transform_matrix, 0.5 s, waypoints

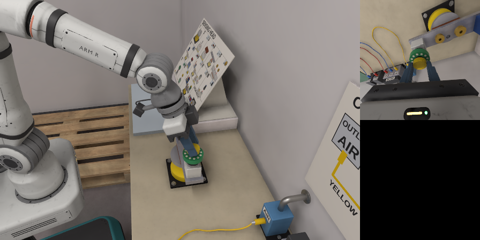R 489 -270 205, 32 -20 -93, 53 85 0, 33. Camera 267 -688 673, 32 71 -63, 91 -42 -2
matrix: -0.785 0.532 0.317 0.489 0.493 0.847 -0.200 -0.270 -0.375 -0.001 -0.927 0.205; gripper: 0.033

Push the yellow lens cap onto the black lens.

matrix: -0.785 0.532 0.317 0.490 0.493 0.847 -0.200 -0.271 -0.375 -0.001 -0.927 0.196; gripper: 0.000
